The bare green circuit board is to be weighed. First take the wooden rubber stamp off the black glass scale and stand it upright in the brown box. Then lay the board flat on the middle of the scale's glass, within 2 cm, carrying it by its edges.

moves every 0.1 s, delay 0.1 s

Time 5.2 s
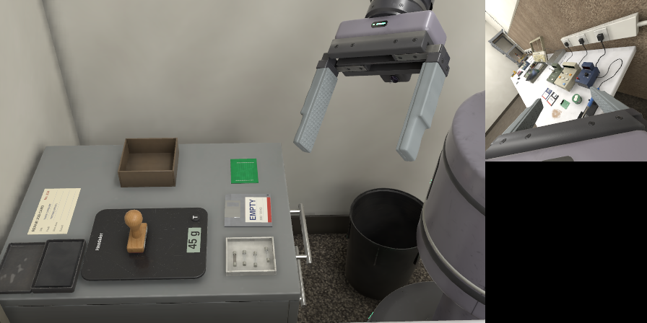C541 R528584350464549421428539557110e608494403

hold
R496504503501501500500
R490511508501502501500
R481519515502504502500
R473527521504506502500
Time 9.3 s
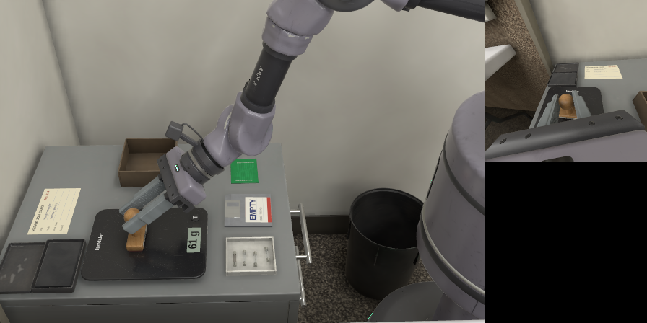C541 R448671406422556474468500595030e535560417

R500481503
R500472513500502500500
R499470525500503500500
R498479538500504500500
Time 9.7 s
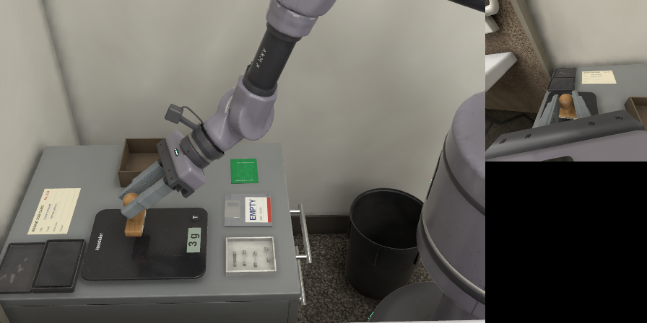C541 R448662410421556476470500595030e537554418

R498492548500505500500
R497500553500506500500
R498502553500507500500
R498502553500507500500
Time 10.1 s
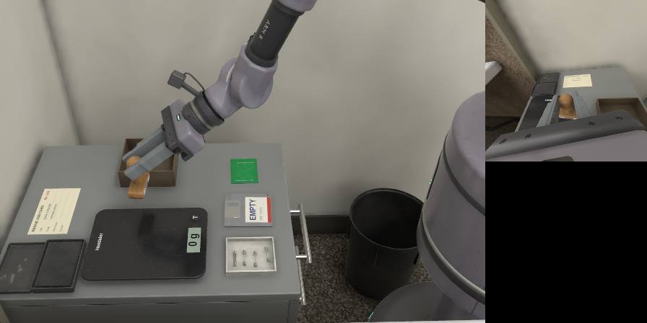C541 R447659430420556481477500597030e540551428

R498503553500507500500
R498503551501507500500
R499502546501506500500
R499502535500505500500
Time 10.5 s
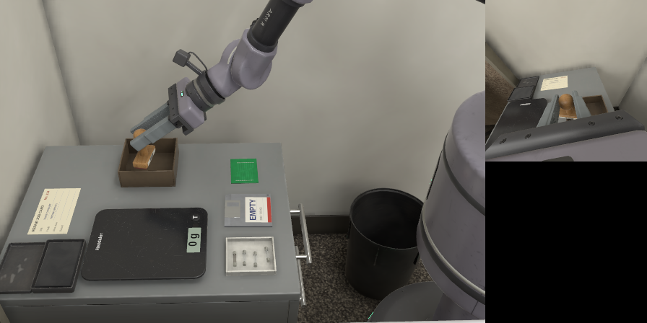C541 R447660453418556489487500599030e543556439

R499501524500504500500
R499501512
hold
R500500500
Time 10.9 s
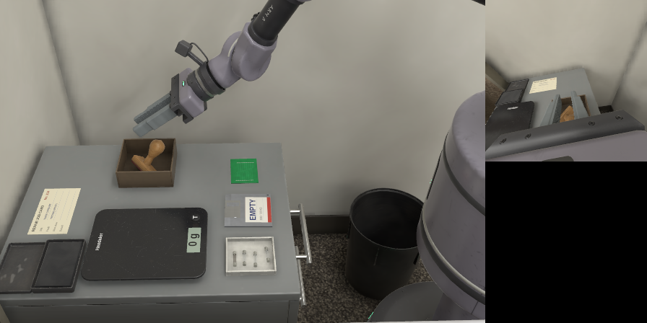C541 R446661462418556492491501600024e545559443

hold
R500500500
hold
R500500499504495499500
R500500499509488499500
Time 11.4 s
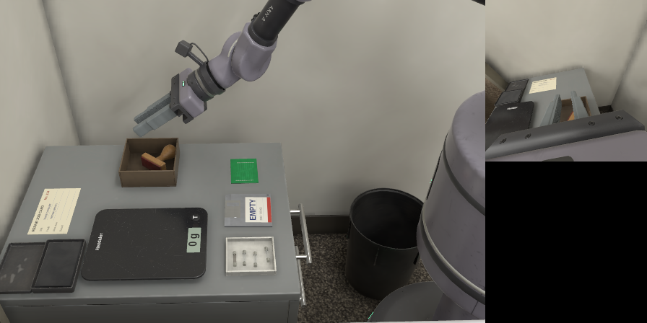C541 R446661462418556492491500600024e545559443

R500501499513483499500
R501502499516480498508
R501502498518477498500
R501503499521475497500
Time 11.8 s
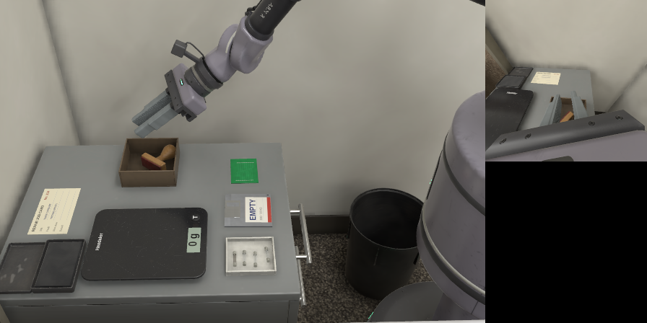C541 R446661461422560484468483593024e545560445

R501505499523473497500
R501506499525471496500
R501508500528470495500
R502510501529470495500
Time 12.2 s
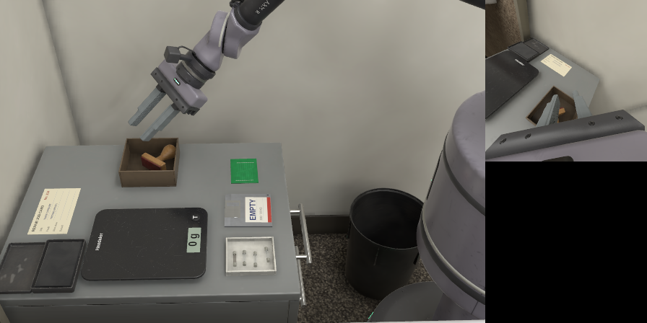C541 R447663460433570477434457562032e545563445

R502510502529470494500
R501510502530470493500
R501510502530470493500
R502510503530471492500
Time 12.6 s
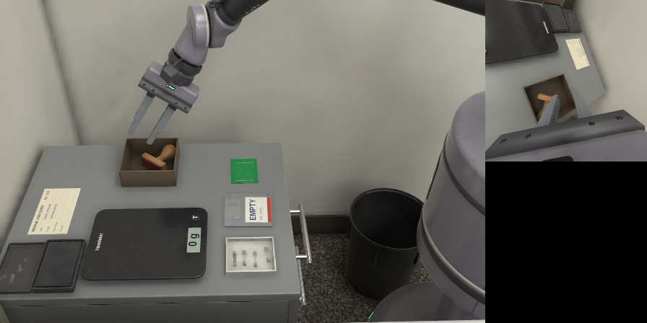C541 R447667461449584484414449504032e542566441

R502509504529472492500
R501509504527474492500
R501508503525476492500
R500506502523478492500
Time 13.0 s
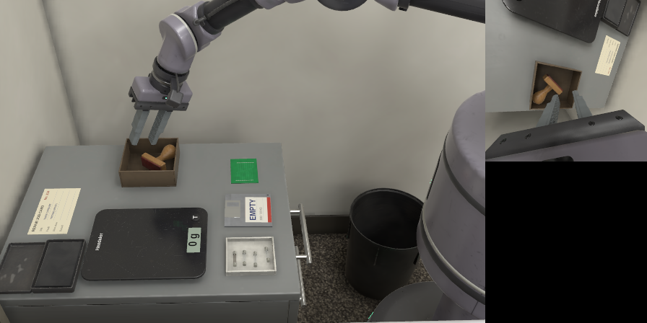C541 R448671463462592503420468449032e538569435

R500504502520481492500
R501503502517484493500
R501502501511490496500
hold
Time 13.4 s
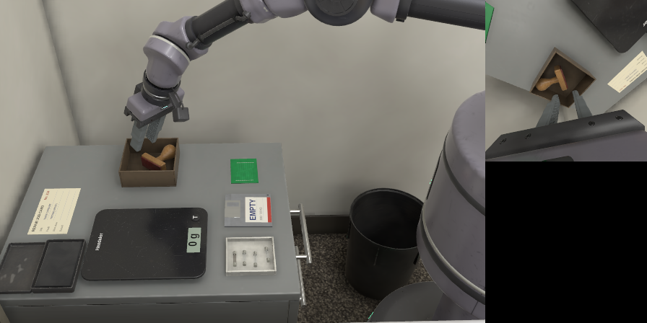C541 R448673464468593521438496422032e536571429

hold
R501500500500500500500
hold
R500504500
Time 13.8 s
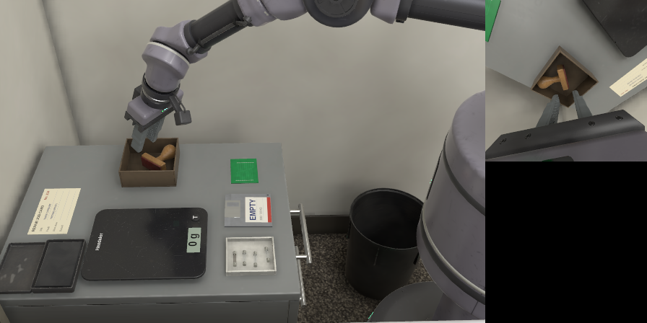C541 R448673464468592523440500420032e536571428

R500514498500501500500
R500521498
R498521499500501500500
R497519501
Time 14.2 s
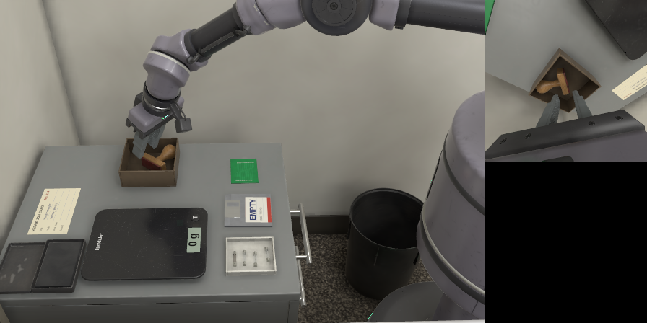C541 R448678464469592523440500420032e535575428

R496516502
R497512503
R498506502
hold
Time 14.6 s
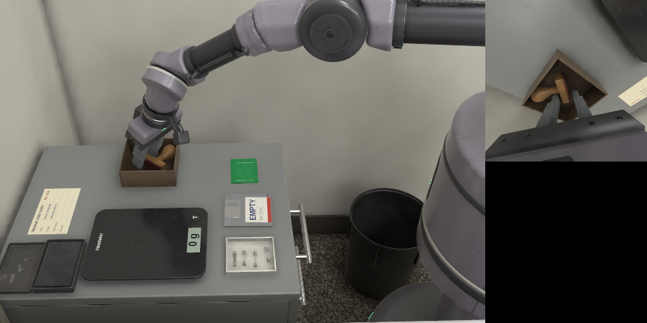C541 R447685464469592524439500421032e535586428

hold
R500500500500500500480
hold
hold
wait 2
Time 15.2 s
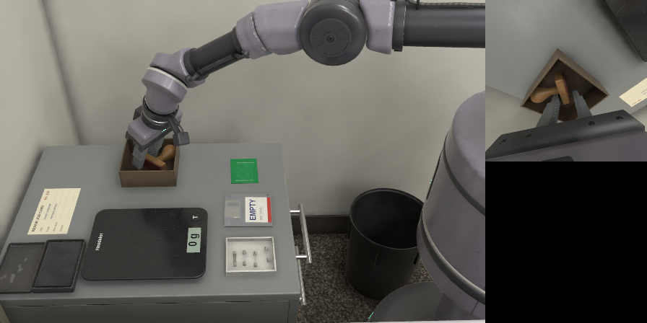C541 R447686465469592524439500421032e536587428

hold
hold
R500500500500500500495
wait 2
R499490498
R498478496
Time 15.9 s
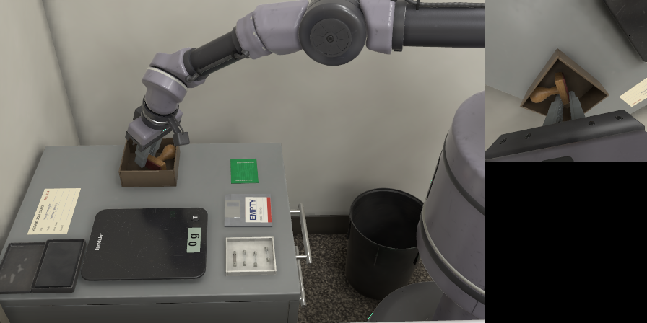C541 R447685465469592524439500421016e536586428

R501465492500502500500
R507461487500503500500
R523471480500507499500
R538487474500511499500
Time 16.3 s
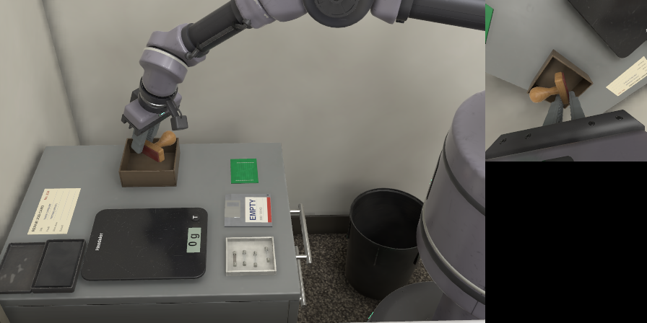C541 R448671460469592525436499423016e535570426

R546497470500512499500
R546503471500512498500
R538516477499510498500
R526529484499507499500
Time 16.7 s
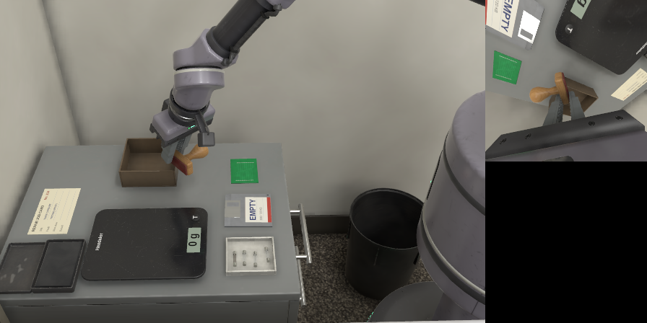C541 R467670448474592530424500435016e538550418

R514535491
R505532496
R502523499
R501513500500500500516
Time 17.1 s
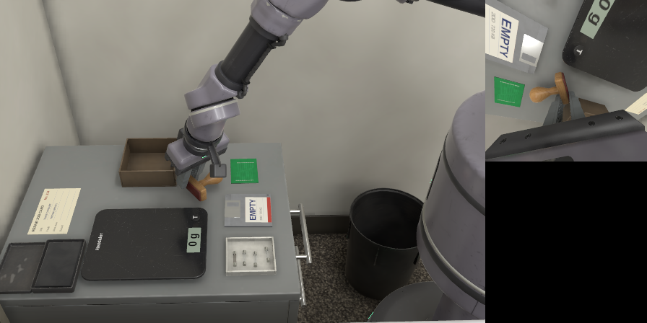C541 R472684445476592531421500438016e536556416

R500506500
hold
hold
hold
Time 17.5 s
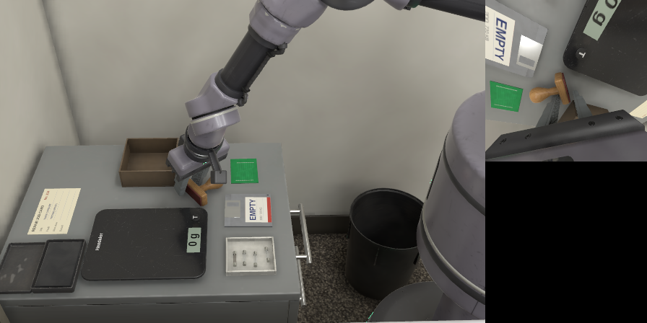C541 R472687445476592531421500438032e535559416

hold
R500494500
R500487500500499500500
R500481500501496499500
R501479500501492497500
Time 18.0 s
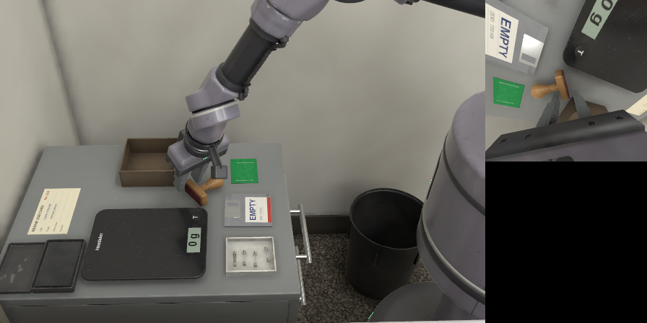C541 R472683445475592530422500437032e536557416

R502481500500487494500
R504486500499484492516
R506493501498482491500
R508498502497480491500
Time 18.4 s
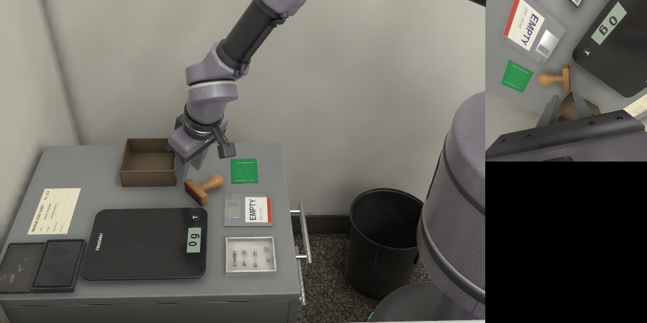C541 R473676445478594525437506423034e538550417

R510501502496478491500
R512501502494477492500
R512501502492475494500
R513501503490474496500
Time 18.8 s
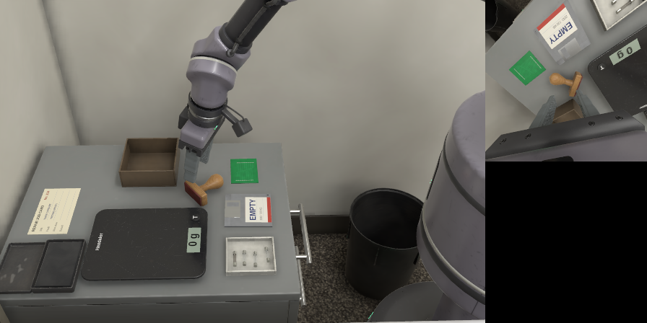C541 R478676446483598512467506406048e540549423

R513500503490474499500
R512500503489474503500
R512500502489474506500
R512501503490476509500
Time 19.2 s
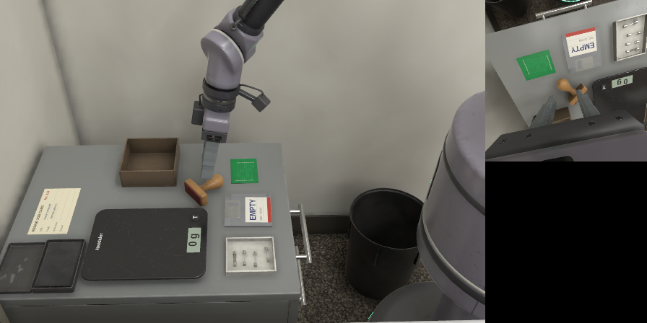C541 R483676447482598490505491401048e543548432

R511501503492478512500
R510502503493479514500
R508503503496481515500
R506503502498484515500
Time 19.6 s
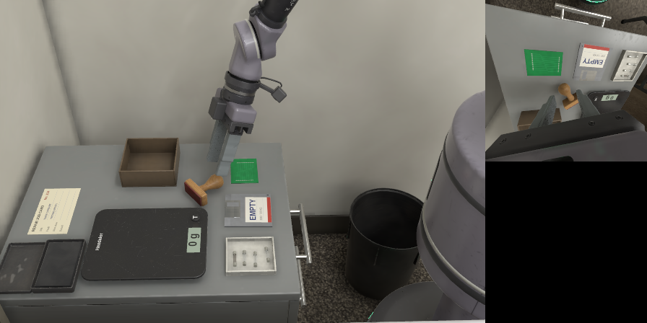C541 R488676448470591472539485409048e547549442

R504503502499486515500
R503503501501488514500
R501501501502491512500
R500500500502493508500
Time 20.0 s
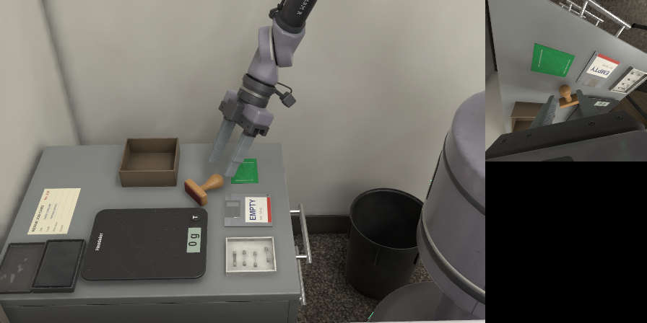C541 R489678448458584465558495419048e551551449

R500500500501496504500
hold
hold
hold
R498508498500500500491
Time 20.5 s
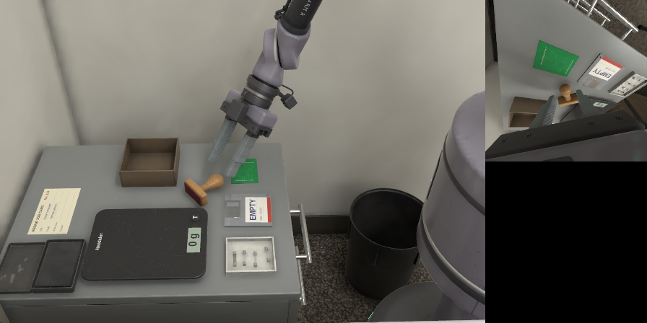C541 R489678449455582464562500422048e551552450

R495515497
R493517496
R494515495
R495512496
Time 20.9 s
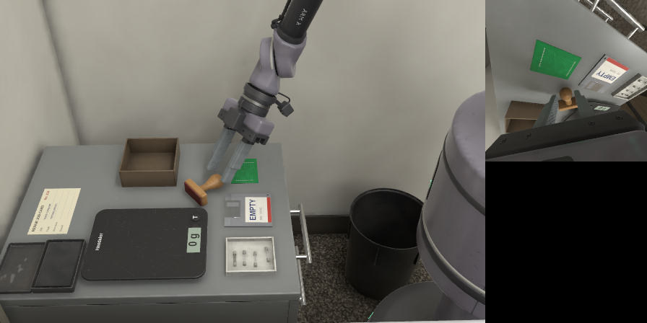C541 R488683447455582464562499422039e549557450

R496510497
R497505498
hold
hold
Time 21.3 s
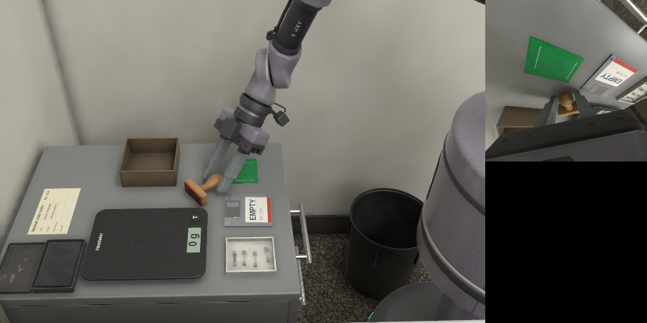C541 R486687446455582464562500422039e548561449

R500500501500500500484
hold
R500500500
hold
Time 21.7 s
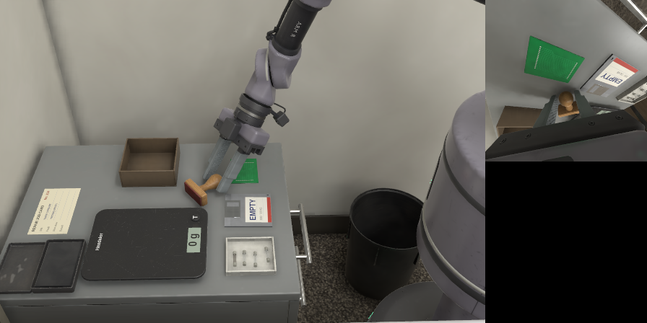C541 R486687446455582464562500422033e548561449

hold
hold
R500496500500500500492
R500492500500501500500
R500486500498506499500
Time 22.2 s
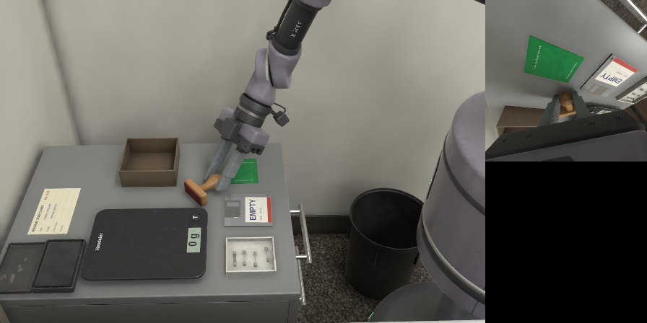C541 R486686446455582464562500422029e548560449

R499480500495511498500
R499476500491518496500
R499473500487524494500
R499471500484529493500
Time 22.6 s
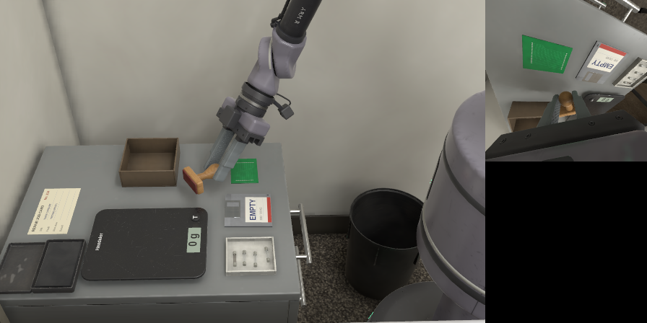C541 R485678446452581466548492412029e550553448

R499471501482532492500
R498474501479535492500
R496477502478537492500
R492481503476538492500
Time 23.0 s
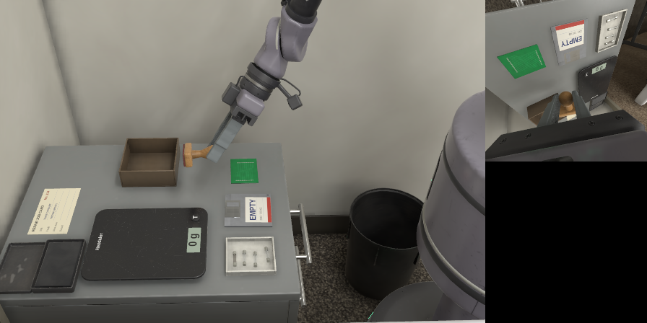C541 R485666446446578470500464407029e553542446

R489485504475538493500
R485491506473539493500
R483496507472540493500
R480499508471540494500
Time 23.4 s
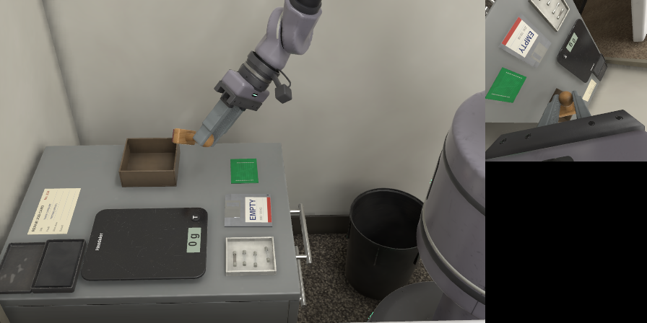C541 R480659448439575475447438443029e554538444

R479499509471540496500
R478499509471540497500
R476499510470538497500
R476499510470536498500
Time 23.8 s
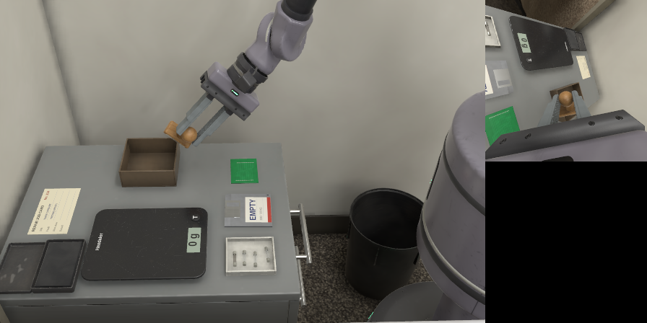C541 R471659452431571482427432513029e552542443

R476499510471535500500
R476498510472533501500
R477499510472531501500
R479500509473528502500
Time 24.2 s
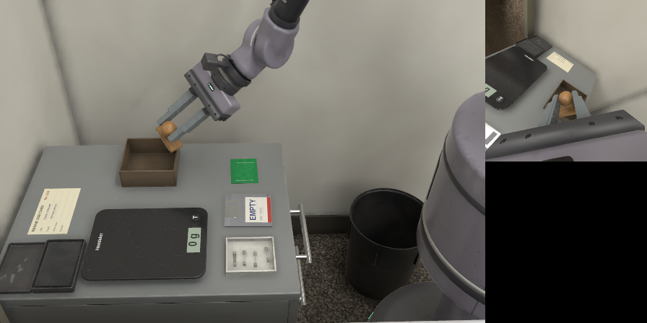C541 R461659456425565489449454573029e549546442

R482503507476526502500
R485504507478523502500
R487505506481519502500
R491504504487513502500
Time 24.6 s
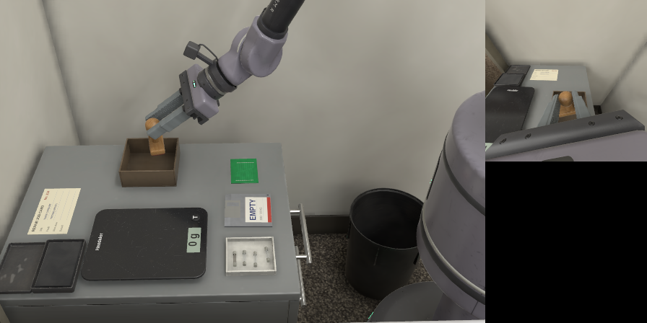C541 R453660460421561496485487598029e546552441

R495504502493507501500
R497502501497503500500
hold
hold
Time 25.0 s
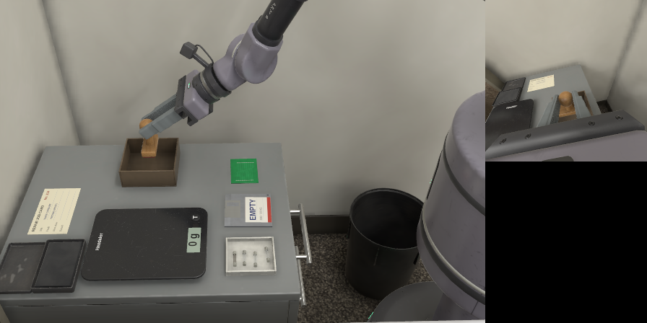C541 R450661461419559498498500600029e545555441

hold
R500507500
R500514500
R500521500
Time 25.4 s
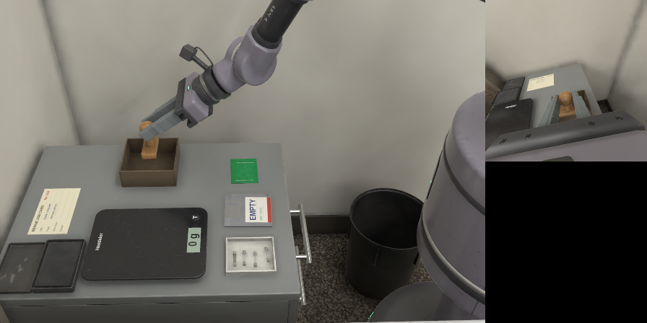C541 R450663461420560498498500600029e544556441

R500525500
R500522500
R500517500
R500510500
